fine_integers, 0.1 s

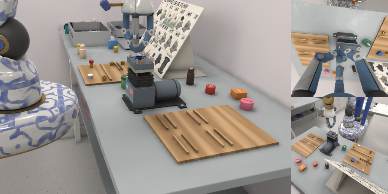R 396 -17 192, 0 -1 -100, 39 92 0, 0, tips 0 -7 147, 8 4 147, -7 4 147. Base. Camera 167 -825 406, 28 87 -40, 96 -29 3
39635,-1729,19235,6238,30754,-90,45,0,-744,14668,761,441,14705,-746,393,14729,0,0,0

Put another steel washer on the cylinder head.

39636,-1723,18615,6229,30756,-94,12,0,-142,14370,-136,-63,14204,158,-109,14222,-1,3,3
